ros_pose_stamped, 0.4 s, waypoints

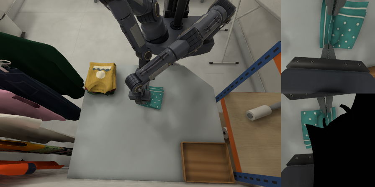R 404 -196 31, 40 9 -91, -17 -97 -17, 3. L 506 -216 28, 3 17 -98, 17 97 18, 2. Base. Camera 817 -208 817, -42 -3 -91, -3 100 -2
right_pose: {position: {x: 0.4037, y: -0.1964, z: 0.0309}, orientation: {x: -0.973, y: 0.099, z: -0.197, w: 0.068}}
right_gripper: {position: 0.0032}
left_pose: {position: {x: 0.5062, y: -0.2163, z: 0.0280}, orientation: {x: 0.086, y: 0.992, z: 0.088, w: 0.006}}
left_gripper: {position: 0.0023}
base: {forward: 0.0000, left: 0.0000, turn_left: 0.000}

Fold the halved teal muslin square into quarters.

right_pose: {position: {x: 0.4031, y: -0.1991, z: 0.0311}, orientation: {x: -0.973, y: 0.099, z: -0.196, w: 0.067}}
right_gripper: {position: 0.0000}
left_pose: {position: {x: 0.5058, y: -0.2196, z: 0.0279}, orientation: {x: 0.087, y: 0.993, z: 0.085, w: 0.006}}
left_gripper: {position: 0.0046}
base: {forward: 0.0000, left: 0.0002, turn_left: 0.000}
